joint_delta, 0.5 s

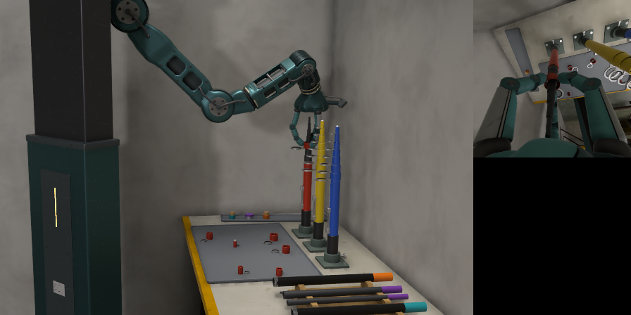R joints 46 38 85 31 -94 144, 487 -330 289, 3 5 -100, -100 -3 -3, 24, tips 0 -20 152, 17 10 153, -18 11 153. Torso joints 734. Base. Camera -1062 -1232 548, 79 59 -17, 61 -80 1

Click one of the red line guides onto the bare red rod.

R583521355695546474485t500502499i498499499m502498499 B500500500
